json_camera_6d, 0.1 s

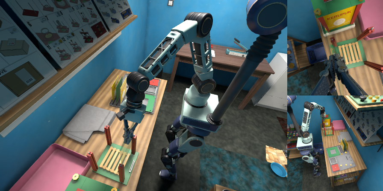R -73 199 665, -18 89 42, -94 -28 18, 1. Base. Camera 928, 7 -73 -68
{"arm": {"position": [-0.073, 0.199, 0.665], "rotation": [-0.280, 0.359, -0.890, -0.942, -0.281, 0.183], "gripper": 0.001}, "base": [0.000, 0.000, 0.000]}

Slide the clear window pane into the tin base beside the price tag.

{"arm": {"position": [-0.074, 0.231, 0.700], "rotation": [-0.273, 0.347, -0.897, -0.942, -0.286, 0.176], "gripper": 0.000}, "base": [0.000, 0.000, 0.000]}
